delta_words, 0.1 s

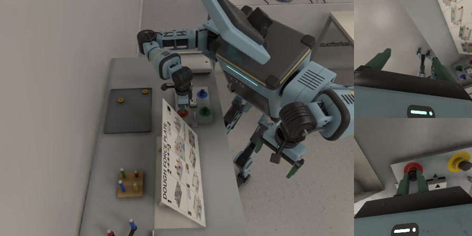R 19 950 837, 1 100 0, -6 0 100, 20. L 301 719 410, 0 100 0, -66 0 75, 110. Base. Camera 1006, -1 77 63, 100 1 0

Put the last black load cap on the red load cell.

R down 7 close 20 L right 0
